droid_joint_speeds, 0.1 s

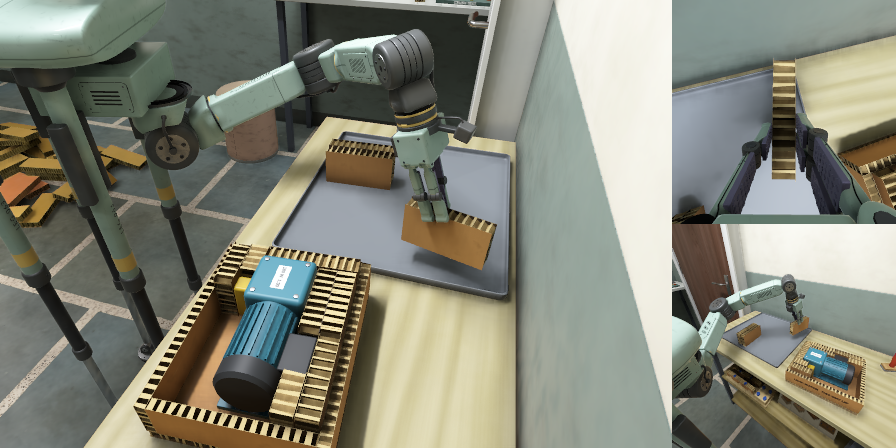R joints -22 109 72 86 85 92 -39, 775 -257 1036, 32 -18 -93, -49 -87 0, 28. Torso joints 597. Base. Camera 630 -869 1490, -4 77 -63, 100 4 0

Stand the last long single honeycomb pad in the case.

[0.24, 0.32, -0.13, -0.19, -0.19, 0.24, -0.30, 0.81, -0.001, 0.000, 0.000, 0.00]
